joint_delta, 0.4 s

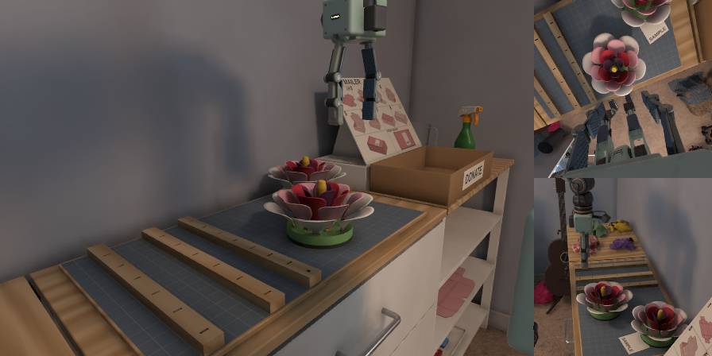R joints 9 14 -18 114 4 52 -22, 407 -183 1067, 0 -2 -100, -13 -99 2, 80. Torso joints 416. Base. Camera 75 369 1108, 69 -68 -25, -71 -70 -3

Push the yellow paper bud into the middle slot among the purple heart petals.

R499495499502496508502500 B500500500
